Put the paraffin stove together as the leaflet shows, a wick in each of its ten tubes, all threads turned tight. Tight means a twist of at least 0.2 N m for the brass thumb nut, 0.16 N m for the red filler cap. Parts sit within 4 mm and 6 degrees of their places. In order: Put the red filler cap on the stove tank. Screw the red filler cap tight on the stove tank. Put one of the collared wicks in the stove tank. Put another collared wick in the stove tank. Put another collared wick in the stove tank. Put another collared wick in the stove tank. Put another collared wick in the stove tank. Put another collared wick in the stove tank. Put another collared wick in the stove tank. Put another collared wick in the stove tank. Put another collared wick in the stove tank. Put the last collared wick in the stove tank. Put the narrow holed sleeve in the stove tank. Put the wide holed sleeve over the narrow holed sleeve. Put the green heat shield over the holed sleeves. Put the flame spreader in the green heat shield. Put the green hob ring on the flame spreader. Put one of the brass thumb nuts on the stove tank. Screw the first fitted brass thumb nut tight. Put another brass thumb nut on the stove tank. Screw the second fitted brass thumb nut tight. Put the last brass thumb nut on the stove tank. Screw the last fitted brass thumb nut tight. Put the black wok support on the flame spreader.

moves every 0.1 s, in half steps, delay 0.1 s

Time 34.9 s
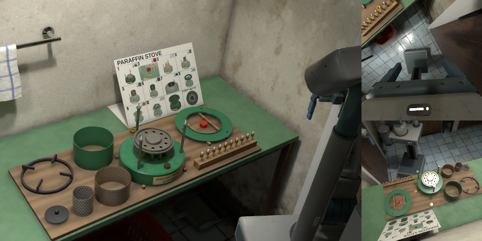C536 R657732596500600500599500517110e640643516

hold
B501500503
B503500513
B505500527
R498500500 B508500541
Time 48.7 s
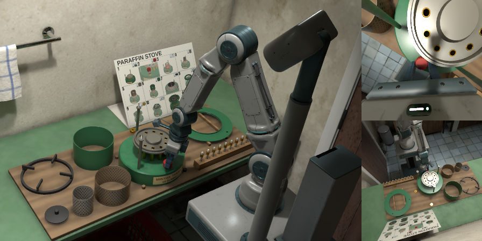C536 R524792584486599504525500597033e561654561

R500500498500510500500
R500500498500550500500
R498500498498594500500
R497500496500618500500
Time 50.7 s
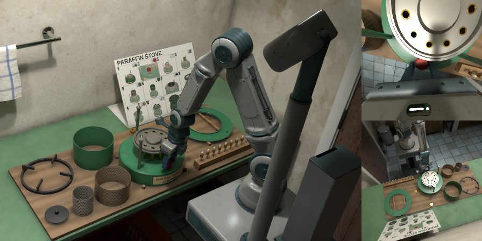C536 R524793583488599506547500589039e557654556

R498498500500472500490
hold
hold
hold
R502500498500508500500
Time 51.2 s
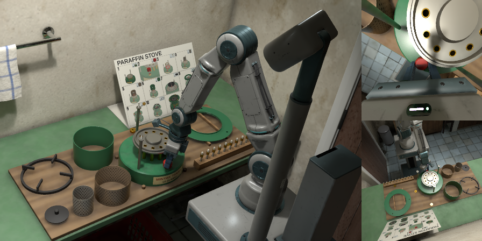C536 R524793584487599504526500597033e561654561

R500500498498548500500
R500502498498594500500e458502438
R499502496500618500500
R497500496500622500500
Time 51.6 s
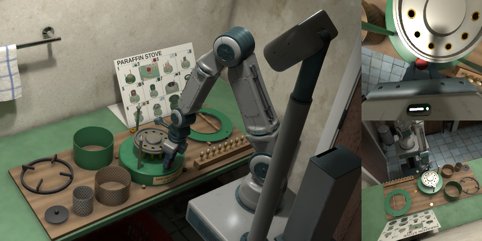C536 R524793583489599508556500583033e557654555

R497500496500624500500
R498500498500616502500
R498500498500574502500
R498500498500530502510
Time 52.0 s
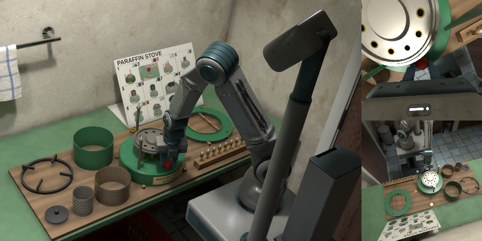C536 R523793583499599514599499511033e544658536

R498500498498506502505
hold
hold
R502500502500492500500
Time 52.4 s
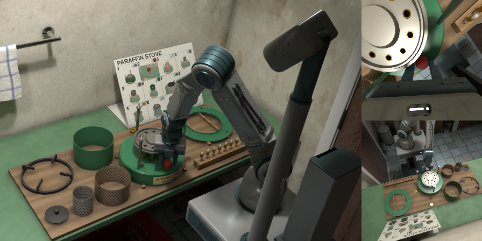C536 R523793583500599513600500498038e543659534

R502500502500452500500
R504500501500406500500
R504500501500382500500
R502500502500378500500
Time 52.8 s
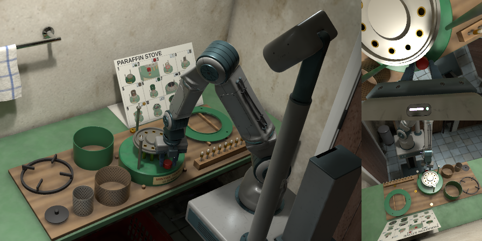C536 R523793583496599513595500531038e548657541

R502500502500378500500
R502500502500386500500
R500498502500426500500
R498498500498470500491
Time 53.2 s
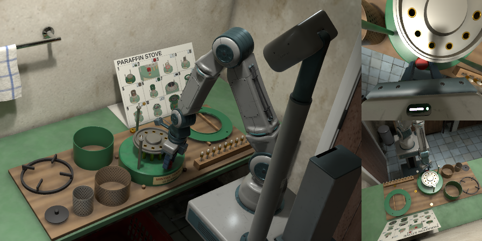C536 R524793583487599505538500593038e559654559

hold
hold
R502500500500502500500
hold
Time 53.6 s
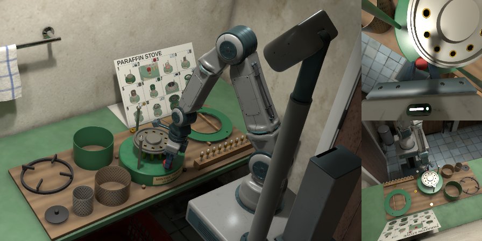C536 R524793584486599503525500597033e560654561

hold
R502502498500550500500
R500502498500598500500
R499502496500622500500
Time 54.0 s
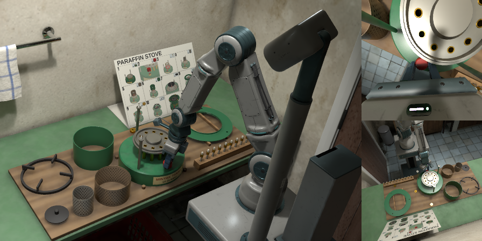C536 R524793583487599506546500589033e559654559

R499502496498624500500
R497502496498624500500
R498500498500616502500
R498500498500576502500
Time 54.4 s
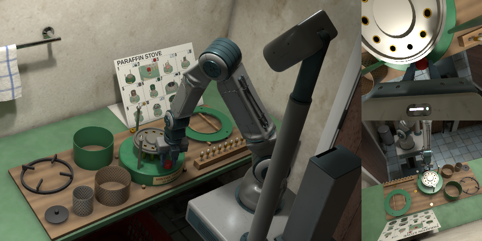C536 R523793583498599513598500521033e548657542

R498500498500530502510
R498500498500506502506
R500500498500492500500
R502500500500452500500
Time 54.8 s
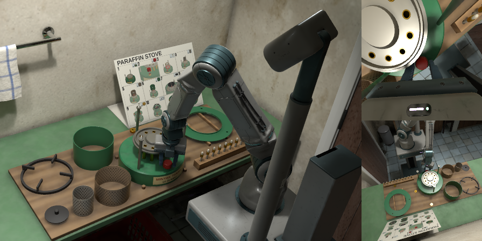C536 R523793583500599514600500499039e543659535

R502500502500406500500
R505500503500382500500
R502500502500378500500
R502500502500378500500
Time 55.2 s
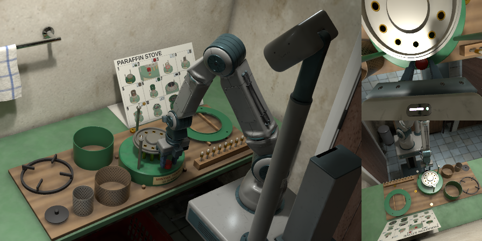C536 R524793583492599511580500561039e551655547

R501498504498386500500
R501498504498426500500e529498544
R500500500500472500490
R499500496
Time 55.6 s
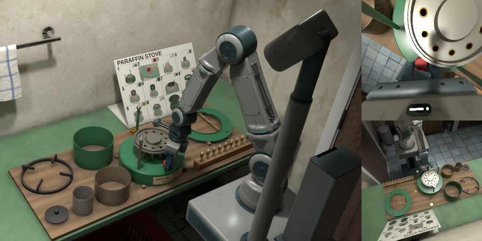C536 R524793584486599503526501597037e560654561

R500500500500500500500
hold
R500500500500508500500
R500500498500550500500
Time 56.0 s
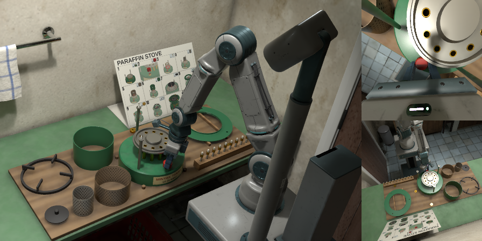C536 R524793584486599504526500597033e560654561

R500500498500596500500
R499500496500618500500
R497500496498622502500
R498500498498624502500
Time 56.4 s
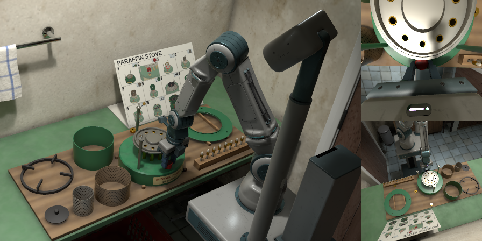C536 R524793583492599511580500560033e553655550

R496500499500616502500
R496500499500574502500
R498500498500528502510
R498500498500506502505
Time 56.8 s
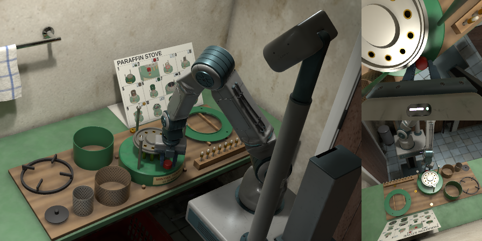C536 R523793583500599514600500499039e543660534

R500500500500492500500
R502500500498450500500
R504500501498406500500
R505500503500382500500
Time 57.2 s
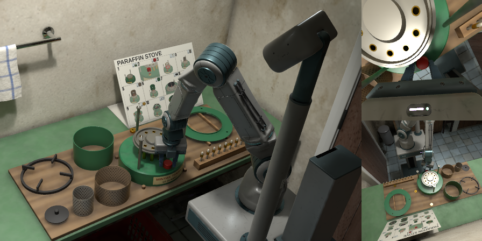C536 R523793583497599513598500521038e544658537

R502500502500378500500
R502500500500378500500
R503498504498386500500
R501498504500426500500
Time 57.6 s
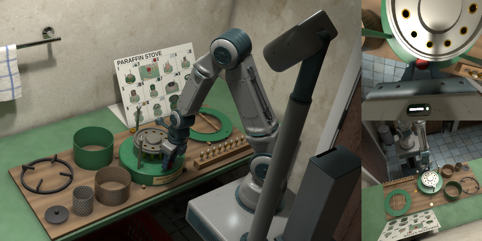C536 R524793583488599507546500589038e556654555

R498500502500472500491
R499500496
hold
hold
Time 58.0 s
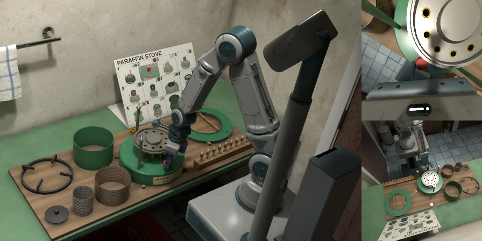C536 R524793584487599504525500597033e560654561

R502500500500508500500
R502500498500550500500
R502500498500594500500
R499500496500618500500
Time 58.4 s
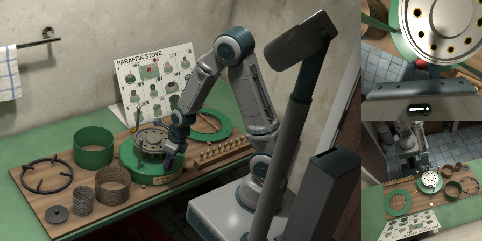C536 R524793584488599507547500588033e559654559

R499500496498624500500
R497500496498624502500
R497500496500616502500e444530411
R498498498500576502500
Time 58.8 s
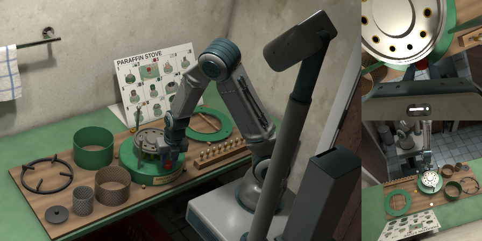C536 R523793583498599513598500521033e547657542

R498498498500530502510
R498498498500506502506
R500500498500492502500
R500502500500452500500
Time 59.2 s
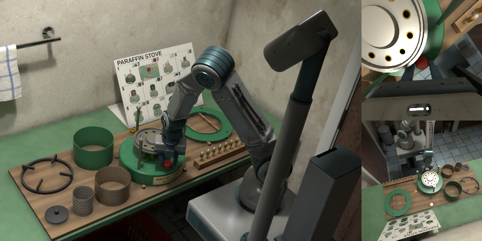C536 R523793583500599514600500499039e543660534

R504500501500406500500
R505500503498382500500
R503498504498378500500
R502500502500378500500
